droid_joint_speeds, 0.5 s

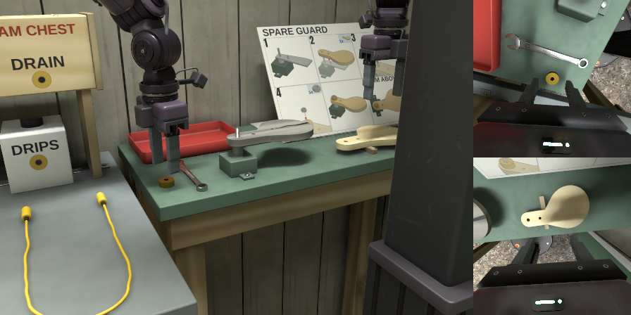R joints 55 69 -88 117 -67 -25 133, 332 -275 137, 0 0 -100, 1 -100 0, 70. L joints 65 47 -113 100 -51 -24 62, 358 209 47, 1 0 -100, -97 -23 -1, 53. Torso joints 946. Base. Camera -378 377 330, 86 -37 -35, -40 -92 -2

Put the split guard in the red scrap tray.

[0.00, 0.00, 0.00, -0.01, 0.00, 0.00, -0.01, 0.36, 0.21, -0.34, 0.16, 0.22, -0.48, 0.06, 0.47, 0.42, 0.001, 0.000, 0.000, 0.000]
